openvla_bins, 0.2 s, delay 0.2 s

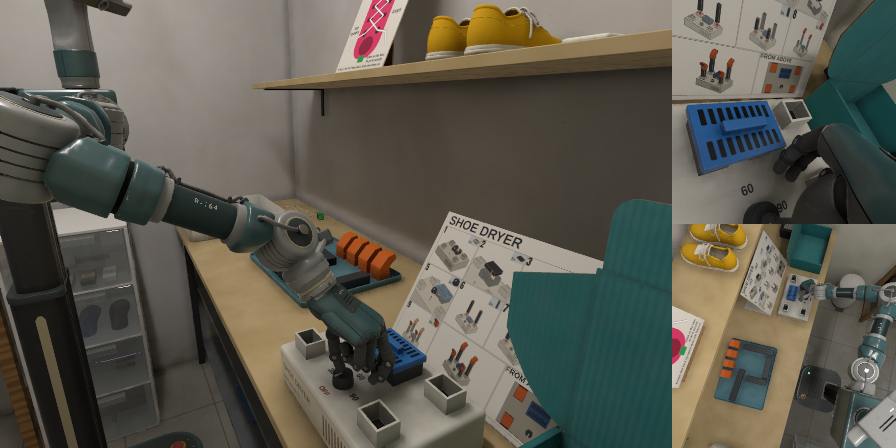R 33 217 609, 0 95 31, 93 11 -34, 38, tips 14 20 124, 24 73 126, 6 73 125, -10 40 66, -22 39 60. Base. Camera 497, -1 -96 -30

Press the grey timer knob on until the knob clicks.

127 135 130 128 128 128 99 128 128 128 128 128 128 128 128 128 128 128 128 128 128 128 128 128 128
